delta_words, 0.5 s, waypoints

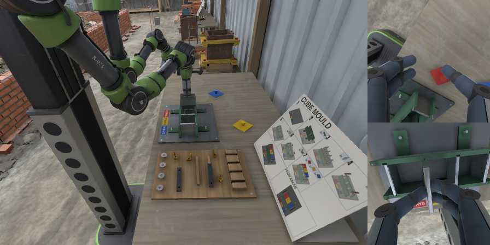R -9 492 900, 1 99 -13, -1 -13 -99, 1, tips 0 -10 144, 12 9 146, -12 9 146. L -115 488 1187, 0 100 0, 88 0 48, 39, tips 0 29 145, 12 -27 147, -12 -28 147. Base. Camera 1500, -3 60 80, 100 6 0

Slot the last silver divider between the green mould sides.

R left 1 down 16 near 1 close 1t500526485i500476487m500477488 L near 1t500501500i500500500m500500500 B500500500
